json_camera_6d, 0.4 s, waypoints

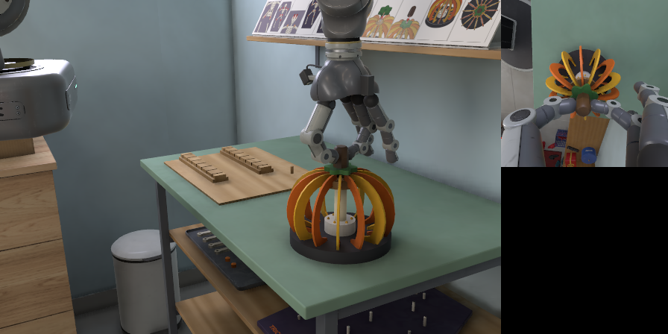R 161 -14 919, 4 95 30, 83 -19 52, 20, tips 0 -24 157, 30 95 176, 0 19 160, -30 95 176. Base. Camera 414, -3 -96 -29
{"arm": {"position": [0.161, -0.014, 0.919], "rotation": [-0.550, -0.229, 0.803, 0.834, -0.193, 0.517], "gripper": 0.020, "thumb": [0.000, -0.024, 0.157], "index": [0.030, 0.095, 0.176], "middle": [0.000, 0.019, 0.160], "ring": [-0.030, 0.095, 0.176]}, "base": [0.000, 0.000, 0.000]}

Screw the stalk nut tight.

{"arm": {"position": [0.160, -0.013, 0.919], "rotation": [0.256, -0.284, 0.924, 0.966, 0.043, -0.254], "gripper": 0.005, "thumb": [0.000, -0.009, 0.149], "index": [0.030, 0.094, 0.176], "middle": [0.000, -0.006, 0.145], "ring": [-0.030, 0.094, 0.176]}, "base": [0.000, 0.000, 0.000]}
